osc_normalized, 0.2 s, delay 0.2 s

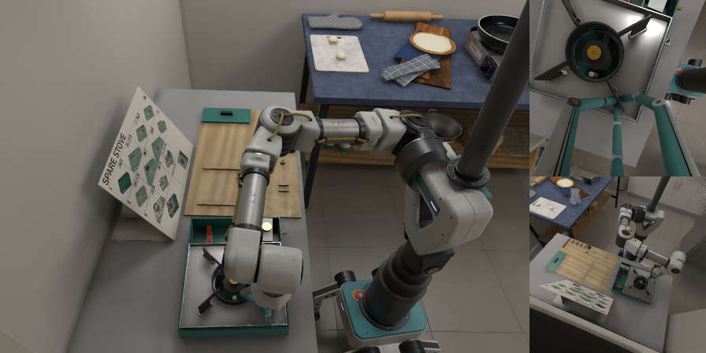R 513 137 100, 4 -18 -98, -94 31 -10, 0, tips 0 -6 198, 8 4 199, -5 1 198. Base. Camera 592 474 963, -12 -65 -75, -99 14 4

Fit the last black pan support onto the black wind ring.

[0.003, -0.003, -0.001, 0.011, 0.016, 0.000, 0.92, 0.000, 0.000, 0.000, 0.000, 0.000, 0.000, 0.000, 0.000, 0.000, 0.000, 0.000, 0.000]
